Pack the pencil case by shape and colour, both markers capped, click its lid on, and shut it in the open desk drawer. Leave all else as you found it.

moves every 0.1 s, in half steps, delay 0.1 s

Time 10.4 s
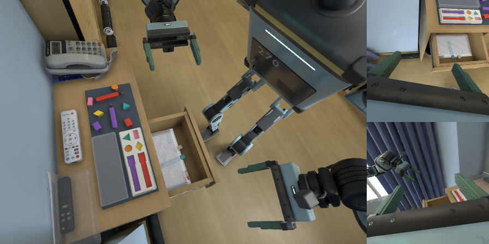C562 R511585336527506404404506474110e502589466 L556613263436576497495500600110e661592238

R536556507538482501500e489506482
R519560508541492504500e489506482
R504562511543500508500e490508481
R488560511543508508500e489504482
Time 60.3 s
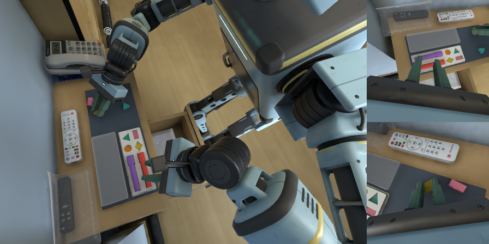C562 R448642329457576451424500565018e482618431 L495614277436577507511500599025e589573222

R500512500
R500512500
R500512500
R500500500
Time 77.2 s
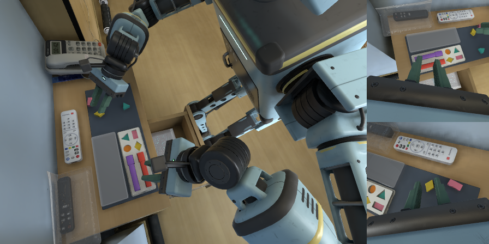C562 R450636331458576450424500565028e480615432 L495614277436577507511500599025e589573222

hold
R500498500
hold
hold
R500500500500500500503
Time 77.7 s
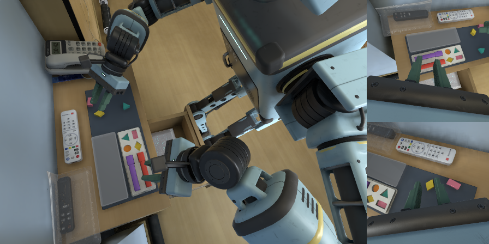C562 R450634331458576450424500565028e479615432 L495614277436577507511500599025e589573222

hold
hold
hold
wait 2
R495522496
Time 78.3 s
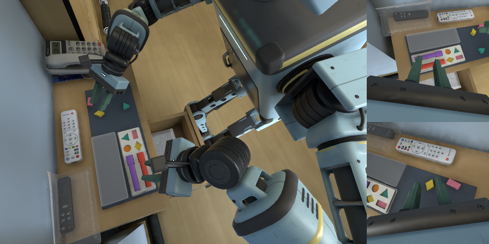C562 R450634331458576450424500565031e479615432 L495614277436577507511500599025e589573222

R493544491
R493544491
R495532491
R496520494
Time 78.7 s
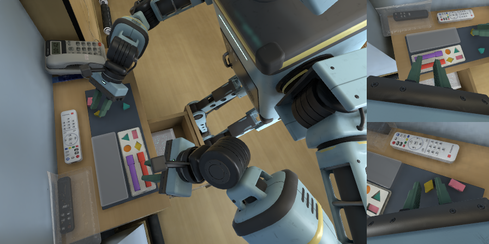C562 R449641330458576450424500565031e481617432 L495614277436577507511500599025e589573222

R496512499
hold
hold
hold
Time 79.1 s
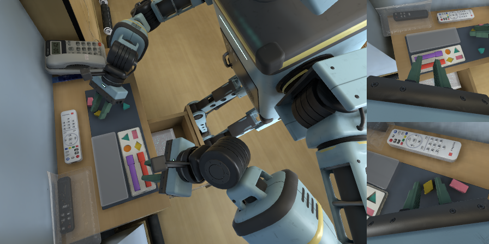C562 R448644329458576450424500565031e482619431 L495614277436577507511500599025e589573222

R500500500500500500483
hold
hold
hold
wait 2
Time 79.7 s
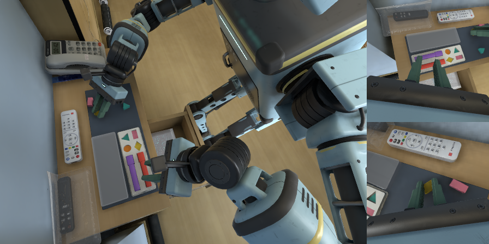C562 R448644329458576450424500565018e482619431 L495614277436577507511500599025e589573222

R503486499500498500500
R506464496500494500500
R517458485500480500500
R532470472502460501500
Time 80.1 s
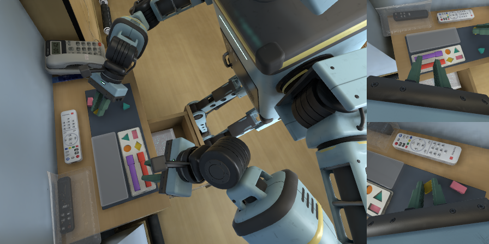C562 R449639328460576448421500561018e481617431 L495614277436577507511500599025e589573222

R542484463500446500500
R546494460500442500500
R547498463500442500500
R547498463500442500500
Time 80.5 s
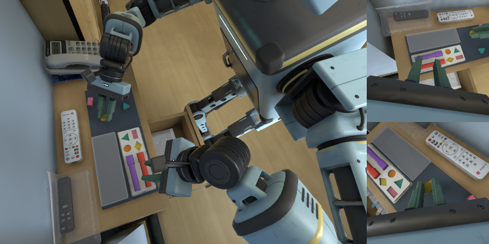C562 R458636320483576438403500526018e478613430 L495614277436577507511500599025e589573222

R547498463500442500500
R548498465500442500500
R547498467500442500500
R545498468500442500500
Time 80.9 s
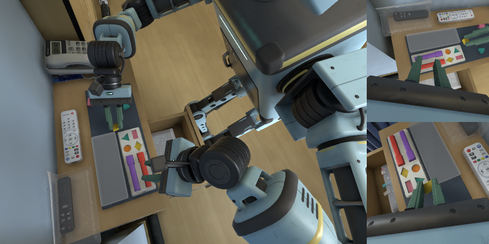C562 R469635312512576436402500481018e476609423 L495614277436577507511500599025e589573222

R545498468500442500500
R547498469500442500500
R546500471499442502500
R544502470499442502500
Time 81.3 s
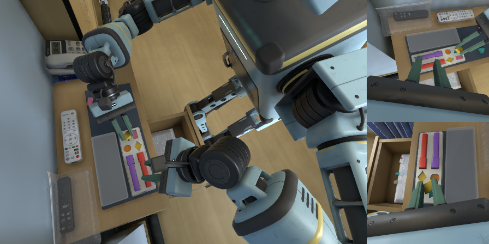C562 R479635305539576448419501441018e476606410 L495614277436577507511500599025e589573222

R535512477500452500500
R522526487500470500500
R510526495499486502500
R503514499
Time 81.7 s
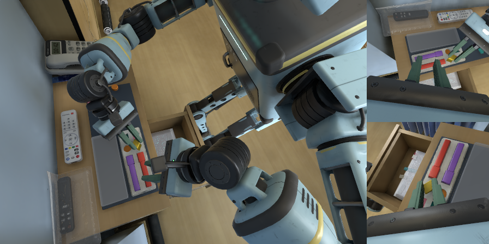C562 R486638301553576462441500419018e478604397 L495614277436577507511500599025e589573222

hold
hold
R502504501500498500500
R504508501
R504508501
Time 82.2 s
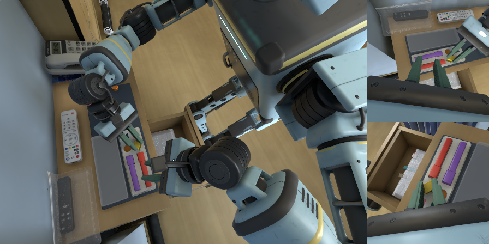C562 R486639301553576462442500418018e479604396 L495614277436577507511500599025e589573222

R502508501
R500508500
R500508500
R500506500
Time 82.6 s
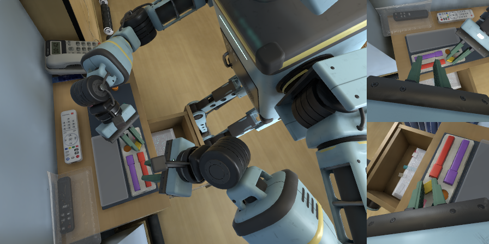C562 R487641301553576463442500418018e479605396 L495614277436577507511500599025e589573222

R500506500
hold
hold
R500498500
R500492500
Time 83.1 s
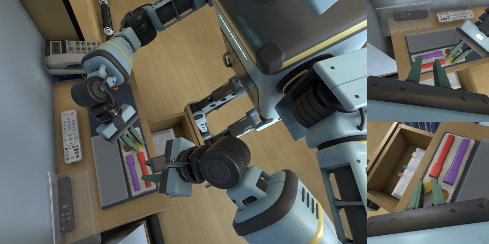C562 R487642301553576463443500418018e480605396 L495614277436577507511500599025e589573222

hold
R500498500
R500504500
R500508500
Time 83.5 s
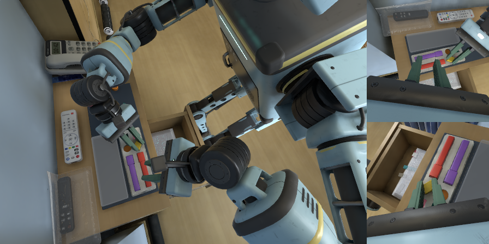C562 R487641301553576463442500418018e479605396 L495614277436577507511500599025e589573222

R500506500
R500504500
R500504500
hold
hold
R500500500
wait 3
R500500500500500500510
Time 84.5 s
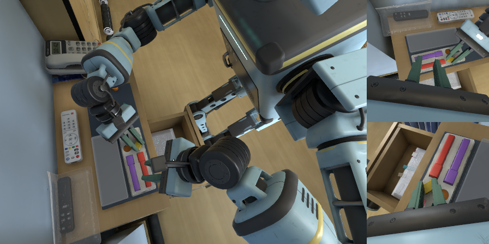C562 R487642301553576463443500418018e479605396 L495614277436577507511500599025e589573222

R500500500500500500506
hold
hold
R500492500
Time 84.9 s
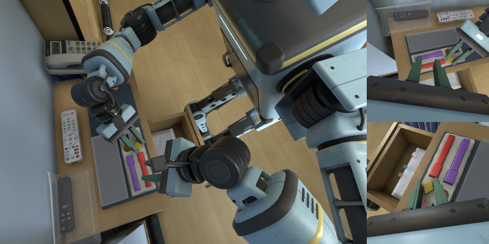C562 R487642301553576463442500418024e479605396 L495614277436577507511500599025e589573222

R497472501
R484458513504508501500
R458466537507522505500
R432480557509532510500
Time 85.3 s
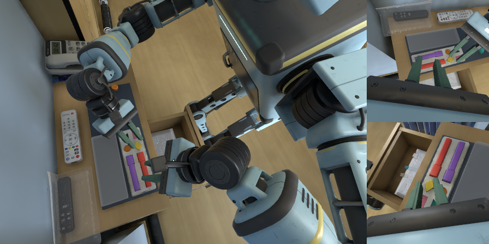C562 R484636303551577462439501421024e478603397 L495614277436577507511500599025e589573222

R423492564511536511500
R423498564512536509500
R423502566512536509500
R423502566512536509500
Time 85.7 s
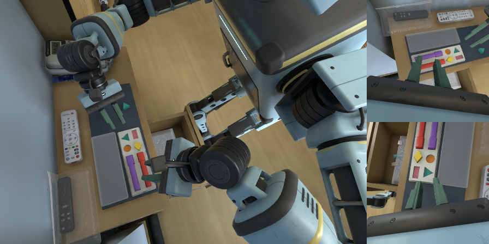C562 R467634318533584457419501441024e473600413 L495614277436577507511500599025e589573222

R424500567514536508500
R424500569515538506500
R424500569515538506500
R428500562513534505500
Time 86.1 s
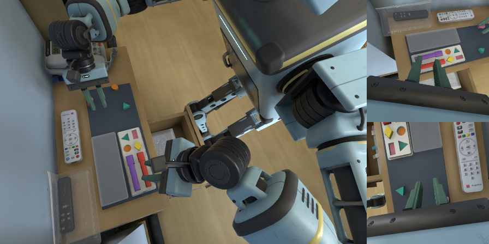C562 R450634333516590459406501466024e470597425 L495614277436577507511500599025e589573222

R444500549509526504500
R463500533507518503500
R483500515
R497500503
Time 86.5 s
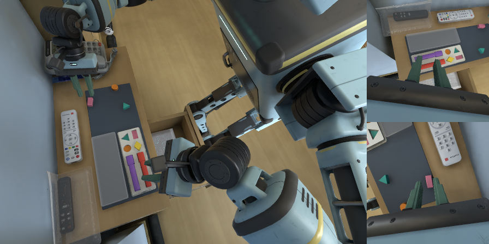C562 R439634342506593463401500484024e470594432 L495614277436577507511500599025e589573222

hold
hold
R501522496500502500503
R503542493500504500500
R503544493500504500500
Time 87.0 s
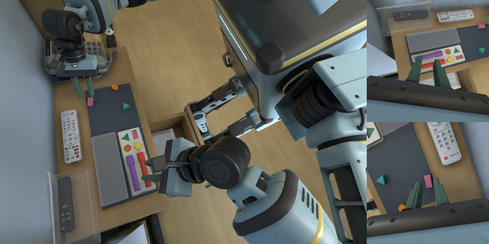C562 R440638342506593463401500485027e470595432 L495614277436577507511500599025e589573222

R500534494
R501522496
R500510500
R500504500
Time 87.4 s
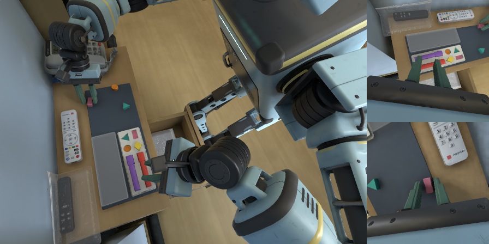C562 R440644341505593463401500486027e471598431 L495614277436577507511500599025e589573222

hold
hold
hold
R500500500500500500483
hold
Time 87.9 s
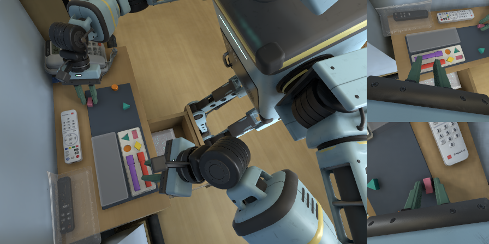C562 R440644341505593463401500486027e471598431 L495614277436577507511500599025e589573222

hold
hold
R500488500
R503466499
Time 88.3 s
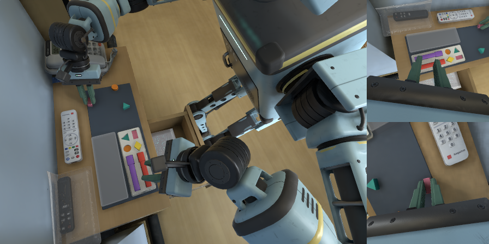C562 R440644341505593463401500486014e471598431 L495614277436577507511500599025e589573222

R520458486500498500500
R547468467500494500500
R568482453500490500500
R574492449501488498500
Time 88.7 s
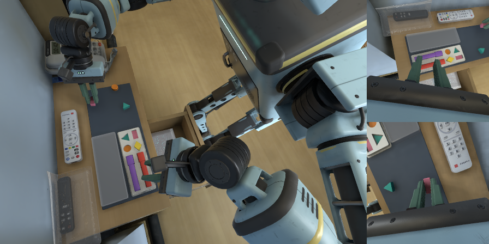C562 R447637336506593463401500483014e470596429 L495614277436577507511500599025e589573222

R576496448499488497500
R576496448498490499500
R574498449500490500500
R574498449500490500500
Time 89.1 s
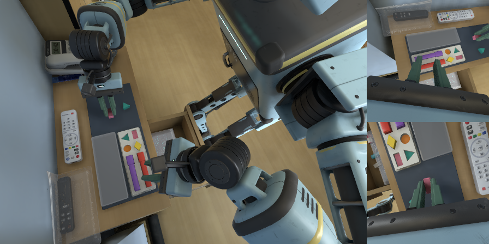C562 R463636325510593464403500475014e470597421 L495614277436577507511500599025e589573222

R574498449500490500500
R574500449500490500500
R559510459500492500500
R533524476500494500500
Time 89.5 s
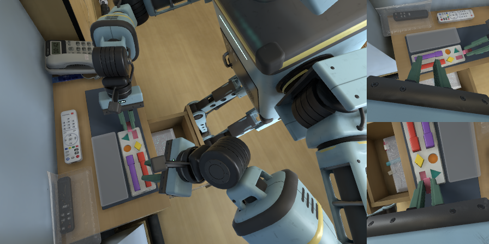C562 R479636313512593465405500467014e472598411 L495614277436577507511500599025e589573222

R514528492
R504514500498500499500
R500502500
hold
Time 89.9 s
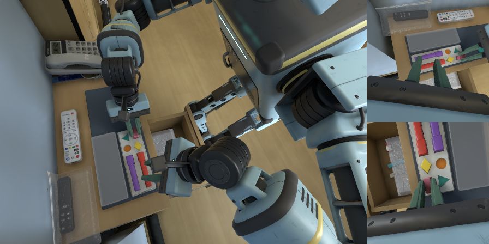C562 R482640312513593465406500466014e474600408 L495614277436577507511500599025e589573222

hold
R497502501
R496506500
R496508500500502500500
R498508499
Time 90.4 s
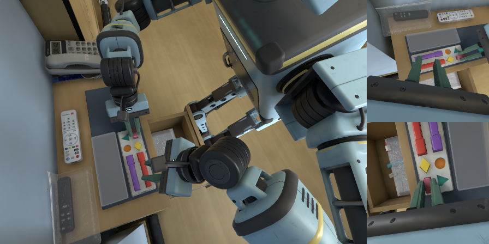C562 R482641312513593465406500466014e474601408 L495614277436577507511500599025e589573222

R500508500
R500508500
R500508500
R500506500
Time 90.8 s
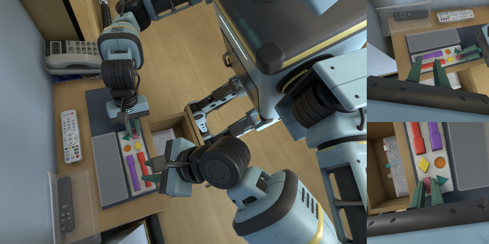C562 R482642312513593465406500467014e474602408 L495614277436577507511500599025e589573222

hold
R500502500
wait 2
R500502500500500500510
R500502500500500500506
hold
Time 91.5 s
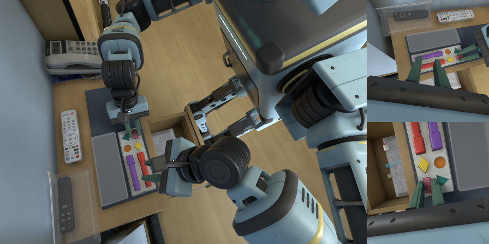C562 R482643312513593464406500467023e474602408 L495614277436577507511500599025e589573222

hold
R500490500
R499470502
R493458517496504499500
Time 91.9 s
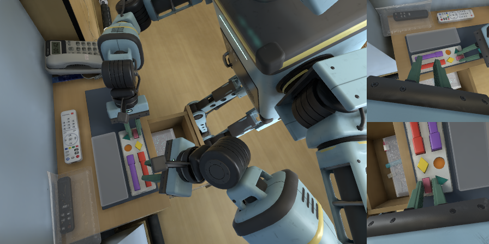C562 R482642312513593465406500467019e474602408 L495614277436577507511500599025e589573222

R484464545486510497500
R476478568481516495500
R474490578479518494500
R474494578479518494500
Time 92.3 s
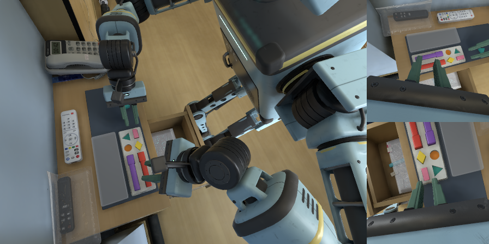C562 R479635320512589456403500474019e472602421 L495614277436577507511500599025e589573222

R472496577478518496500
R476496568480516496500
R482498551484512498500
R489500532490506498500
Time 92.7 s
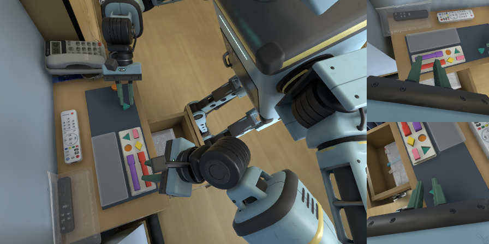C562 R473633337507580440401500487019e477606445 L495614277436577507511500599025e589573222

R495500513
hold
hold
hold
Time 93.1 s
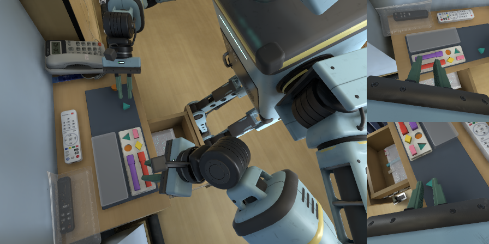C562 R471633341506577437401500490019e479606451 L495614277436577507511500599025e589573222

R499508497500500500516
R498518493
R500526489
R500530489500502500500
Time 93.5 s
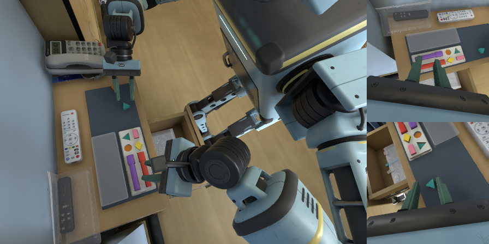C562 R471636340506577437401500490035e479607451 L495614277436577507511500599025e589573222

R501532492
R501530492
R500520494
R501512496
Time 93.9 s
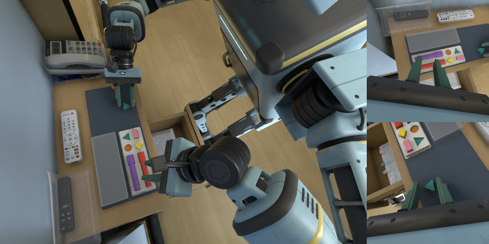C562 R471643338506577437400500491035e481611449 L495614277436577507511500599025e589573222

hold
hold
hold
R498500499500500500483
hold
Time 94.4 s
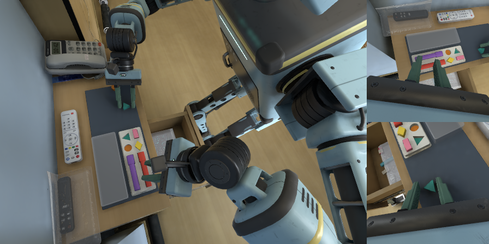C562 R471644338506577437400500491035e481611449 L495614277436577507511500599025e589573222

R500500500
hold
R500488500
R501466498500502500500
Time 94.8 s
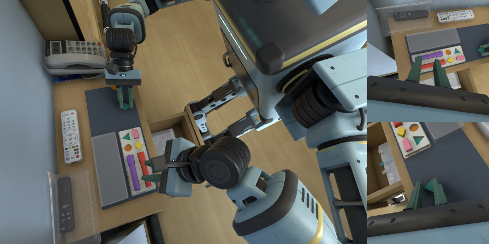C562 R471644338506577437400500491022e481611449 L495614277436577507511500599025e589573222

R503460482500514500500
R505470455500532500500
R505480438500544500500e489510434
R507488434500548500500e494516422
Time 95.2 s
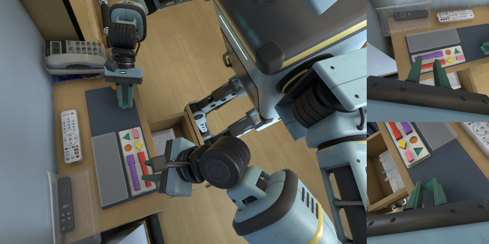C562 R472637333498577437400500503022e479611444 L495614277436577507511500599025e589573222

R507494434500550500500e502522413
R506496436498550499500e509524407
R508498436498550499500e513520402
R508502436500550500500
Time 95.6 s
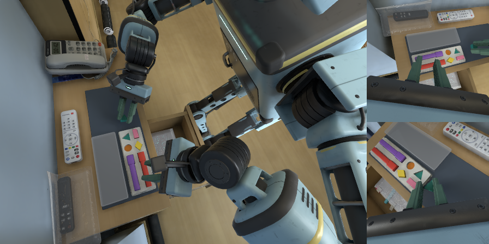C562 R473635319475577441408500539022e479615425 L495614277436577507511500599025e589573222

R507510449500542500500
R505524472500524500500
R502526490500510500500
hold
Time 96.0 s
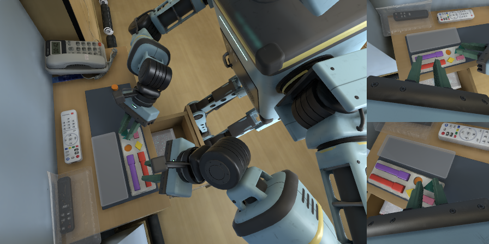C562 R475637308459577451423500564022e483618408 L495614277436577507511500599025e588573222

hold
hold
R499504502500502500500
R499508502
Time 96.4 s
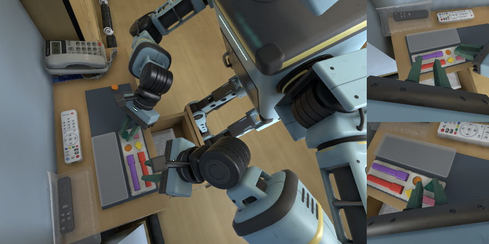C562 R475639308458577452424500565022e484619407 L495614277436577507511500599025e589573222

R502508501500502500500
R500508500
R500508500
R500508500
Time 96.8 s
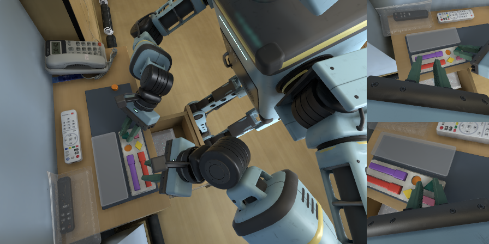C562 R475641308458577453425500566022e484620407 L495614277436577507511500599025e589573222

R500508500
R500506500
hold
hold
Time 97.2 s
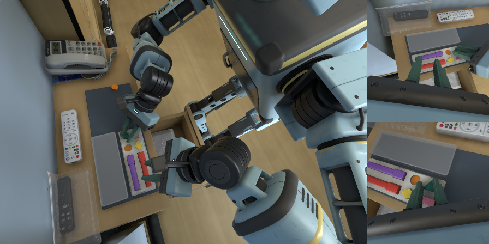C562 R475642308458577452425500566022e485620408 L495614277436577507511500599025e589573222

R500502500500500500510
R500502500500500500507
hold
hold
